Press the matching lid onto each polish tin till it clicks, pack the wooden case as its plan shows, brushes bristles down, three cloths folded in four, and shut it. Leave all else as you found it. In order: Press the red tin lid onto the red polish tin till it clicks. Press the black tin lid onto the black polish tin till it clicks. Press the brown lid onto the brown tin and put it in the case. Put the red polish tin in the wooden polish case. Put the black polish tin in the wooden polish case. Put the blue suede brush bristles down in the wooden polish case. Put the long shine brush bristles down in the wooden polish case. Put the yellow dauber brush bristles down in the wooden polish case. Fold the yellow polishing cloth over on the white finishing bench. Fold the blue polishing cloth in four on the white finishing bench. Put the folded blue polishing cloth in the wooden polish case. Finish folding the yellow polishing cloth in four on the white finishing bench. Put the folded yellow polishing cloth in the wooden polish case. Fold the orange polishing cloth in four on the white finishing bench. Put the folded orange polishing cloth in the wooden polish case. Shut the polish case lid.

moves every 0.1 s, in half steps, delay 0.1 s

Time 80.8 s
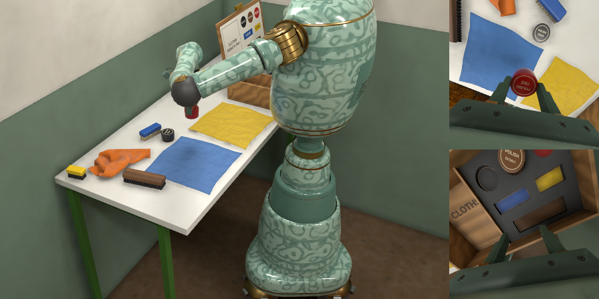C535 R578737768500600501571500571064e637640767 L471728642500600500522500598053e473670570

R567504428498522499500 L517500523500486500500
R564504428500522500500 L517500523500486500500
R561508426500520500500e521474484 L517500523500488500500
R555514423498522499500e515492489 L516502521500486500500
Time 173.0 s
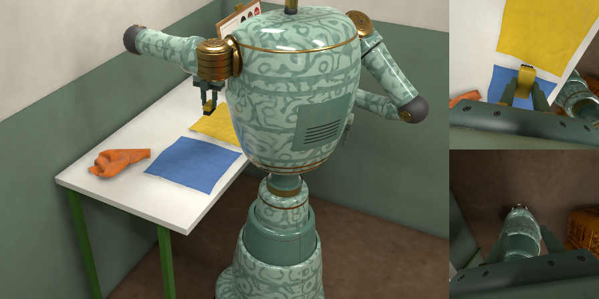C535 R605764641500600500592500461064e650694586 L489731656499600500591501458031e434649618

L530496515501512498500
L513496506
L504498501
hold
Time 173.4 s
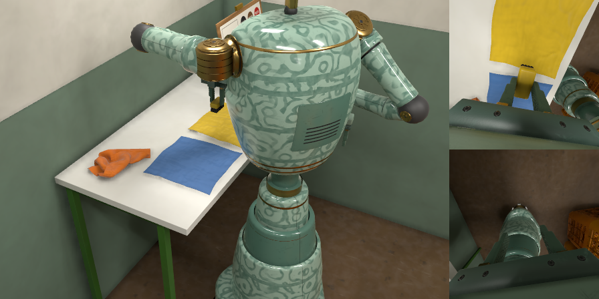C535 R605764641500600500592500461064e650694586 L493731658500600501588500453031e437649621

hold
B501499500
B504495500
B508489500
B512483500
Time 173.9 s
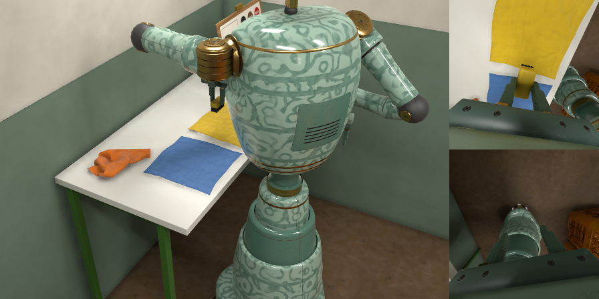C535 R606764644500600500592500461064e651694588 L494731661500600501588500453031e438649623

B516477500
B519472500
B523467500
B526463501
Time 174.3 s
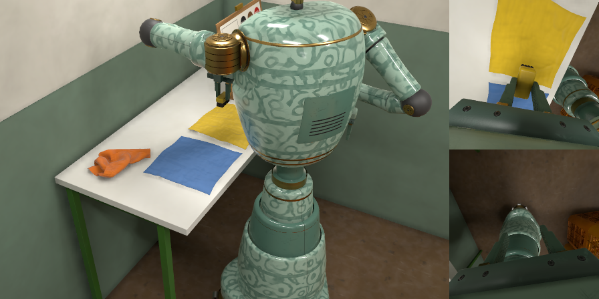C535 R612764655500600500592500461064e657694600 L500731672500600501588500453031e445649635

B530459501
B532455500
B534452500
B535451500
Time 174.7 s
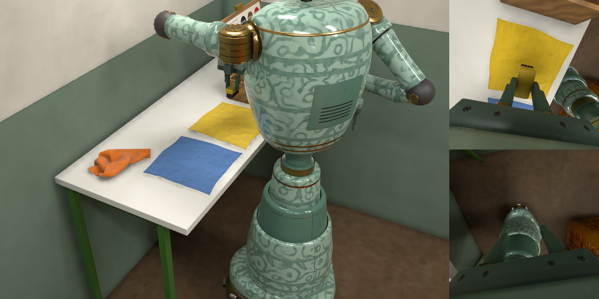C535 R623764675500600500592500461064e668694620 L511731692500600500588500453031e455649654

B537449501
B537448500
B537447500
B537448500
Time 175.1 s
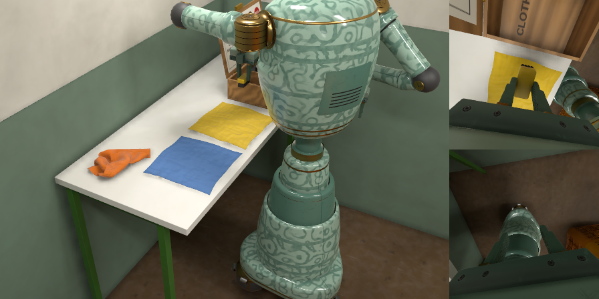C535 R637764702500600500592500461064e680694643 L525731719500600500588500453031e467649678

B536449501
B534451500
B533454500
B531457500
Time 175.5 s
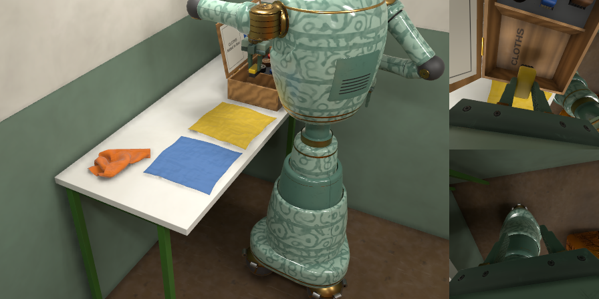C535 R647764721500600500592500461064e692694666 L535731738500600500588500453031e479649700

B528460501
B525465500
B522470500
B518475500
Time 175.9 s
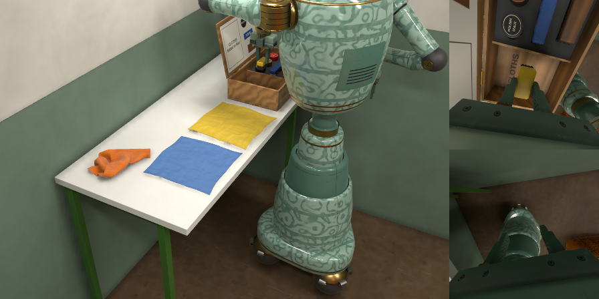C535 R655764738500600500592500461064e700694682 L543731754500600500588500453031e487649717

B514480500
B510486500
B505492500
hold
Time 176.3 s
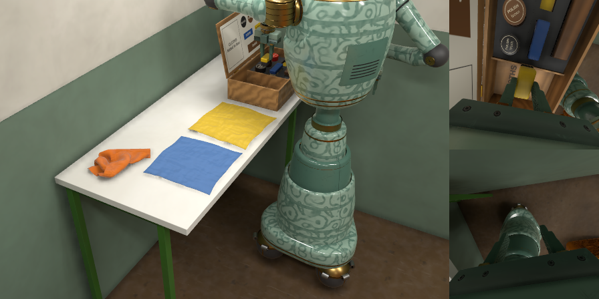C535 R659765745500600500592500461064e704694689 L547731762500600500588500453031e491649723

hold
hold
hold
hold
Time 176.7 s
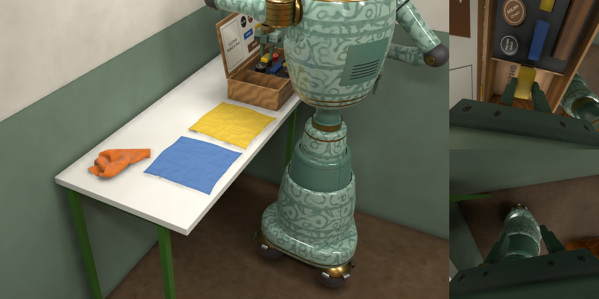C535 R659764744500600500592500461064e704694689 L547731761500600501588500453031e491649723

L505500507
L510500513
L521502528
L530506542
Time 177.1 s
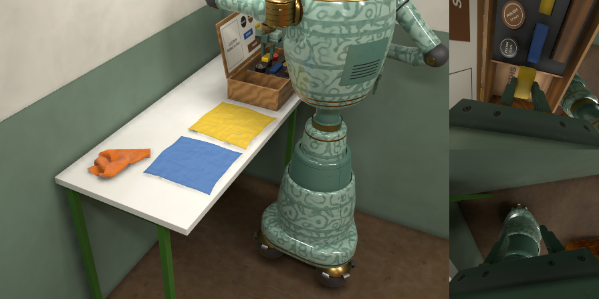C535 R659764744500600500592500461064e704694689 L550731765500600500588500453031e494649726

L538506554
L542506559
L542506562
L543508563
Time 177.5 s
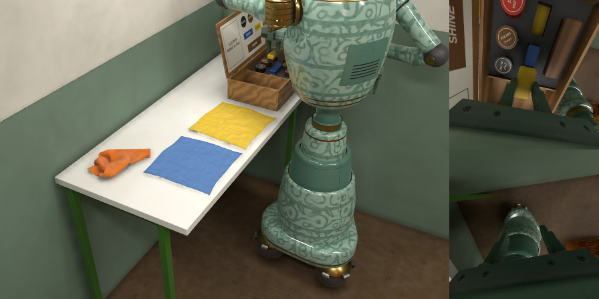C535 R659764744500600500592500461064e704694689 L557733776500600500588500453031e504652734

L543508563
L543510563
L543512563500502500500
L542514562
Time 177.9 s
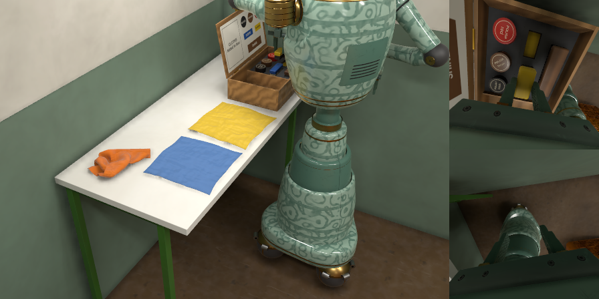C535 R659764744500600500592500461064e704694689 L567735791500600499588500453031e518656741

L536514557
L529514549
L520510535
L513506522
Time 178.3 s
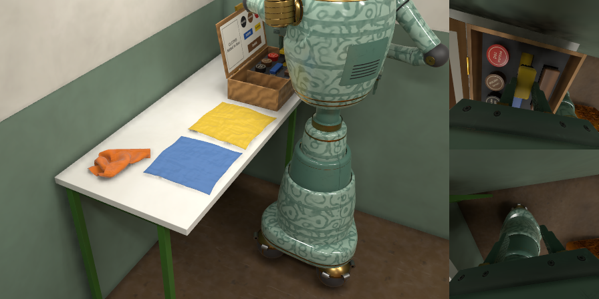C535 R659764744500600500592500461064e704694689 L573738800500600499588500453031e532661744

hold
L500500503
hold
hold
L501502498
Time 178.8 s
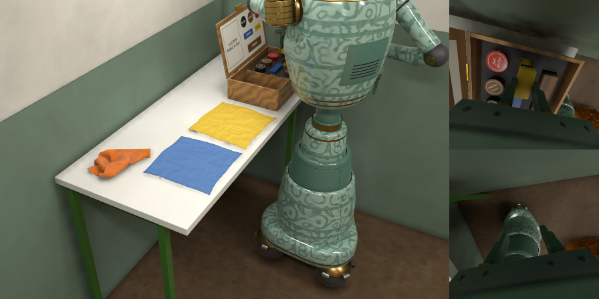C535 R659764744500600500592500461064e704694689 L573738801500600500588500453031e533661745

L500506500
L500514500
L500520500
L500526500
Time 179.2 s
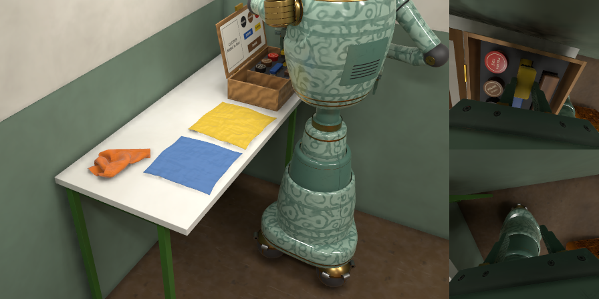C535 R659764744500600500592500461064e704694689 L573742801500600500588500453031e534663744

L499526502
L498526499
L498522499
L500516500
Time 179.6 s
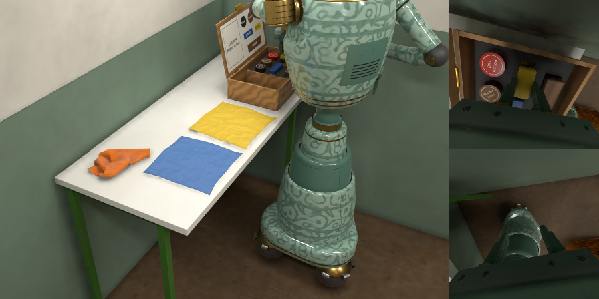C535 R659764744500600500592500461064e704694689 L573746801500600500588500453031e536667744

L500510500
hold
hold
hold
L500500500
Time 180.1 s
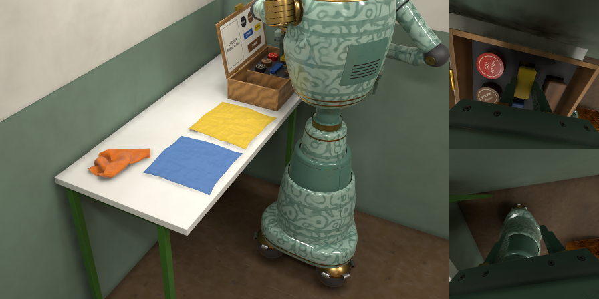C535 R659764744500600500592500461064e704694689 L573748801500600500588500453031e537668744

L500504500
L500506500
L500506500
L501506498
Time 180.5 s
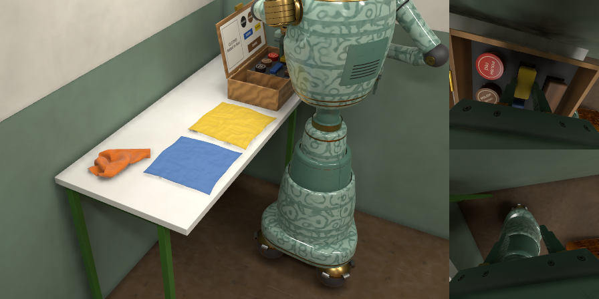C535 R659764744500600500592500461064e704694689 L573749801500600500588500453031e538668743

L501506498
L500506500
L498506499
L498506499
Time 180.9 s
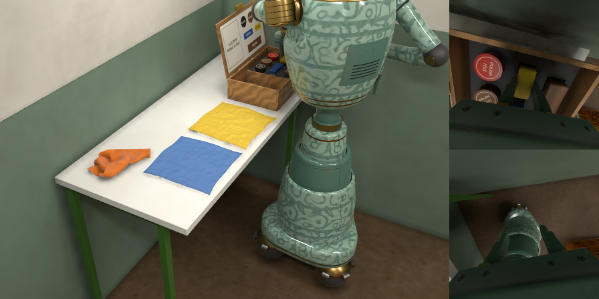C535 R659764744500600500592500461064e704694689 L573750801500600500588500453031e539669743

L498506499
L500506500
L500506500
L500506500
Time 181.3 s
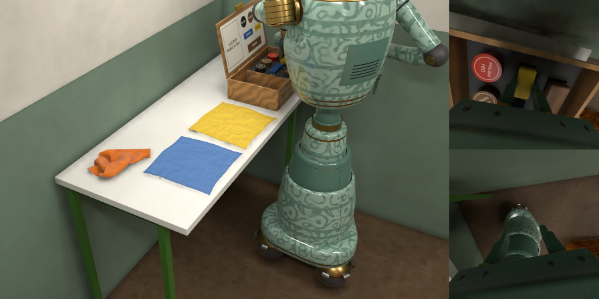C535 R659764744500600500592500461064e704694689 L573752801500600500588500453031e539670743

L500508500
L500500500
hold
hold
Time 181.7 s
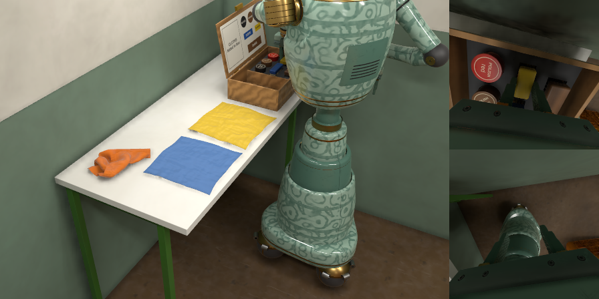C535 R659764744500600500592500461064e704694689 L573752801500600500588500453031e539670743

hold
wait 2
L500500497498500499510
L500500497498500499509
hold
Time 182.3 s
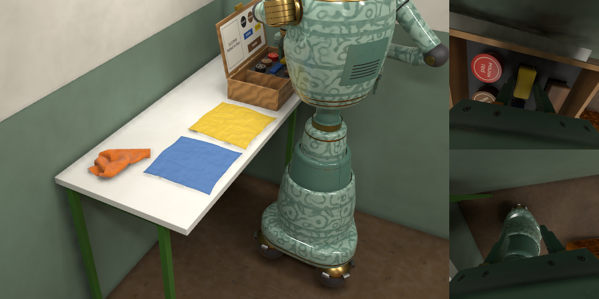C535 R659764744500600500592500461064e704694689 L573752801500600500588499453040e539670743

L500498500
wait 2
L500490500
L500478500
L500460500502498501500
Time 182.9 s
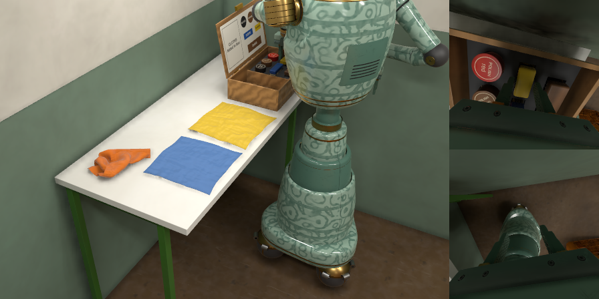C535 R659764744500600500592500461064e704694689 L573749801500600500588500453040e538669743

L497444497
L486438480500502500500
L473444461500504500500
L459466444500506500500
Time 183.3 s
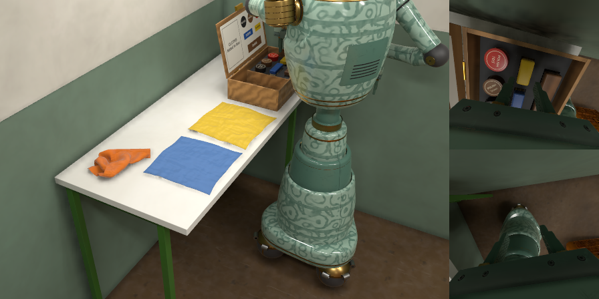C535 R659764744500600500592500461064e704694689 L570738797500600501588501452040e527661743

L452486433498508499500
L449496427498510499500e417480468
L450498426500508500497
L450500426499508502500
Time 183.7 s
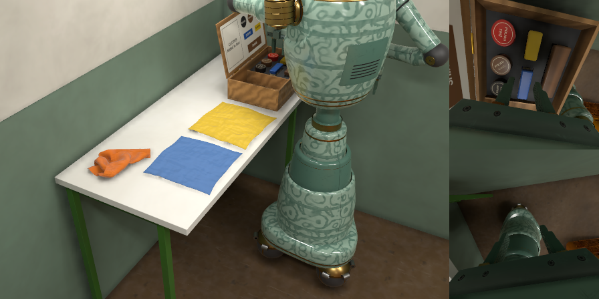C535 R659764744500600500592500461064e704694689 L560736783500600502585501447037e509657737

L449500427497508500500
L449498427497510500500
L449500427497510500500
L452500433500508500500
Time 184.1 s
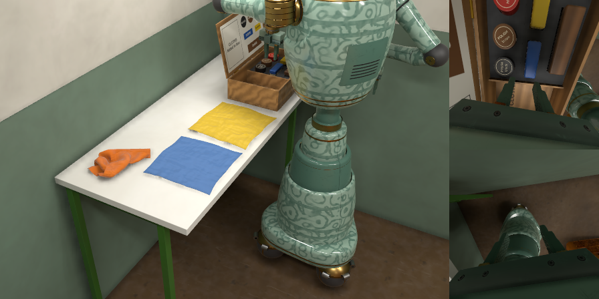C535 R659764744500600500592500461064e704694689 L549736766500600501581500441037e496655727

L460500442500506500500
L473500458
L484500476497504500500
L492500491
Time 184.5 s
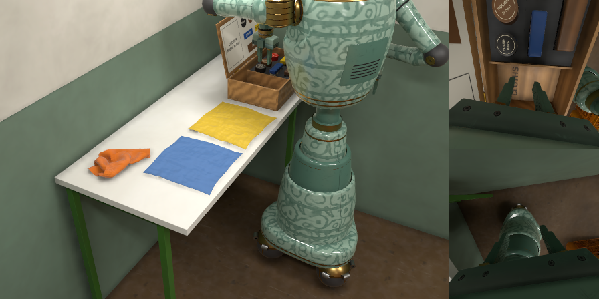C535 R659764744500600500592500461064e704694689 L544735759500600501579500438037e489654720

hold
L498500499
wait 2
B498503506
B493509518
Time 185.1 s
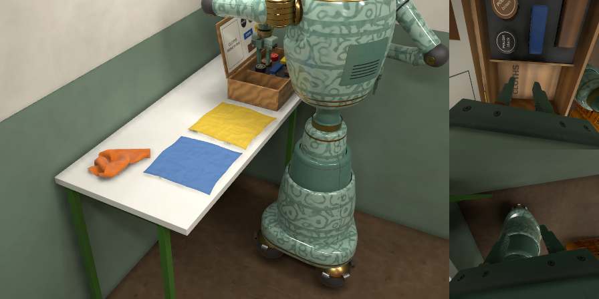C535 R659765744500600500592500462064e704694689 L543736758500600500579500439037e488654718

L500498497 B488516531
B483522543
B479527554
B475531563
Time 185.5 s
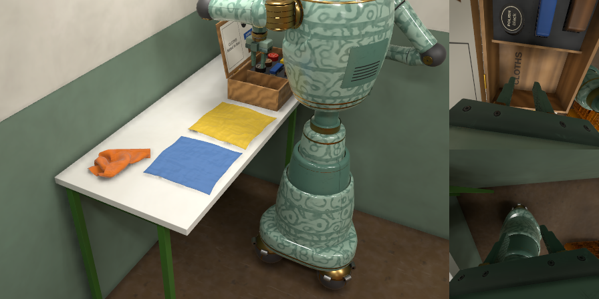C535 R649764741500600500596500471064e699694691 L533735744500600500585500447037e481654695

B472533569
B470535573
B469537575
B469537575
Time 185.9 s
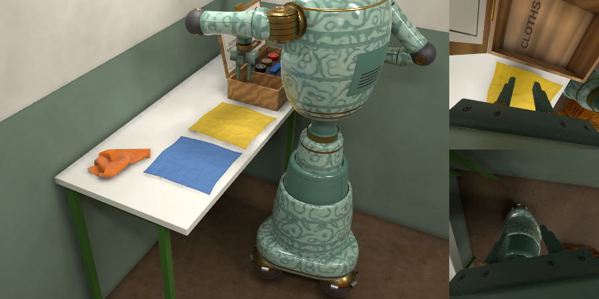C535 R631764731500600500600500490064e689694692 L517735711500600500594500465037e475654651

B471535572
B473532567
B476529559
B480524549
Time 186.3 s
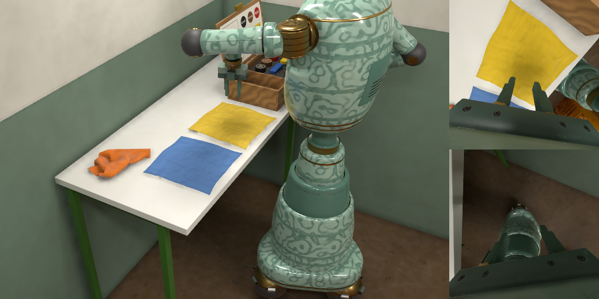C535 R614764716500600500599500513064e680695692 L507735671500600500599500486037e479654609

B485520539
B490513527
B495507513
hold
